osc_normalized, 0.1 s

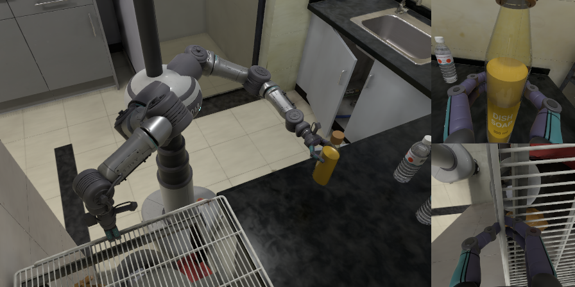R 152 -464 1010, 6 -5 -100, 76 -65 8, 0, tips 0 -7 96, 8 5 97, -8 5 97. L 557 47 953, 82 -58 -5, -58 -82 1, 39, tips 0 27 96, 8 -23 97, -8 -23 97. Camera 514 -677 1716, -29 61 -74, 90 43 1

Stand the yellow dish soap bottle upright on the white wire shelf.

[0.000, 0.000, 0.000, 0.000, 0.000, 0.000, 1.00, 0.000, 0.000, 0.000, 0.000, 0.000, 0.000, 0.000, 0.000, 0.000, 0.002, 0.000, 0.014, 0.000, 0.000, 0.000, 0.41, 0.000, 0.000, 0.000, 0.000, 0.000, 0.000, 0.000, 0.000, 0.000]
